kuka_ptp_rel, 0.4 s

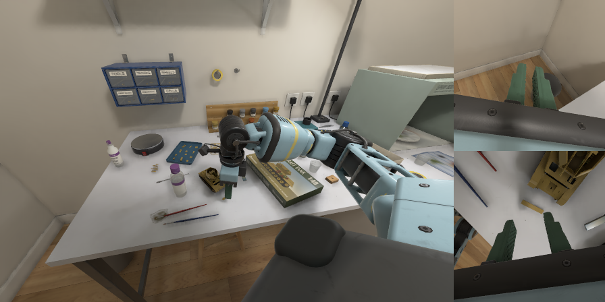R joints 97 64 -58 120 -99 100 14, 458 -317 51, 4 1 -100, 61 -79 2, 40. L joints 67 6 -18 130 -22 -103 -157, 581 244 181, 86 30 -42, 33 -94 0, 11. Torso joints 281. Base. Head -45 35. Camera 214 -62 449, 58 -58 -57, -71 -71 0

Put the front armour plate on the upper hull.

R: PTP_REL {A1 2.03, A2 -1.28, A3 -1.60, A4 -2.69, A5 1.05, A6 0.92, A7 -28.15}
